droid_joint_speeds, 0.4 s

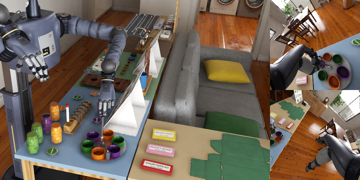R joints 38 117 -10 109 113 -74 13, 385 -459 537, 0 0 -100, 100 0 0, 96, tips 15 -12 123, 21 106 124, 4 106 125, -13 107 122, -28 104 102. L joints 86 13 -99 91 77 -44 16, 499 -119 215, -1 0 -100, -38 92 0, 24, tips 15 -26 124, 24 -65 125, 6 -65 125, -10 -42 56, -22 -42 51. Torso joints 770. Base. Camera 1057 -1274 1034, -29 83 -48, 93 36 7

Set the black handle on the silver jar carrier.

[0.00, 0.00, 0.00, -0.01, 0.00, 0.00, -0.01, 0.00, 0.000, 0.000, 0.000, 0.000, 0.000, 0.000, 0.000, 0.000, 0.000, 0.000, 0.000, 0.000, 0.000, 0.000, 0.000, -0.02, 0.01, 0.00, -0.02, 0.01, 0.01, -0.03, 0.90, 0.000, 0.000, 0.000, 0.000, 0.000, 0.000, 0.000, 0.000, 0.000, 0.000, 0.000, 0.000, 0.000, 0.000, 0.000, -0.001, 0.000, 0.000, 0.000]
